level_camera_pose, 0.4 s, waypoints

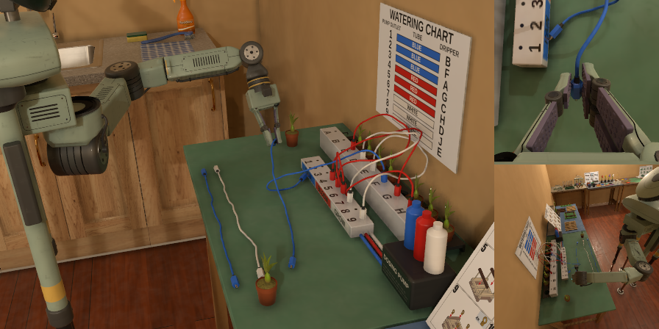R 35 634 1459, 20 87 -46, -96 10 -24, 13. Base. Camera 720, -3 44 90, 100 6 0
R509658615520587454404510476013 B500500500

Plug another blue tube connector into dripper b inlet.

R508644610541558429410514460000
